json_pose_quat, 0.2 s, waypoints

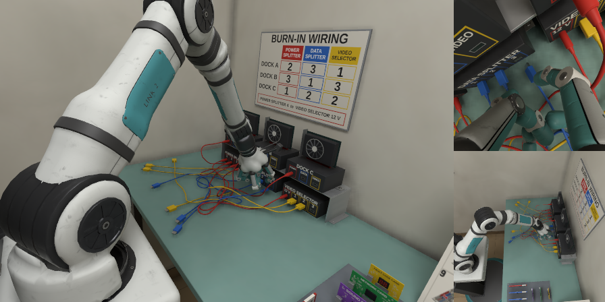R 672 265 869, 53 3 -85, -84 -6 -53, 39, tips 0 28 100, 21 -7 146, 16 22 108, -16 22 108, -22 -7 147. Base. Camera 51 -343 1305, 56 75 -36, 81 -58 6
{"arm": {"position": [0.672, 0.265, 0.869], "rotation": [0.202, -0.703, 0.654, -0.192], "gripper": 0.039, "thumb": [0.000, 0.028, 0.100], "index": [0.021, -0.007, 0.146], "middle": [0.016, 0.022, 0.108], "ring": [-0.016, 0.022, 0.108], "little": [-0.022, -0.007, 0.147]}, "base": [0.000, 0.000, 0.000]}

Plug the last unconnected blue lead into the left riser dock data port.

{"arm": {"position": [0.682, 0.266, 0.843], "rotation": [0.224, -0.702, 0.644, -0.205], "gripper": 0.038, "little": [-0.021, -0.007, 0.146]}}
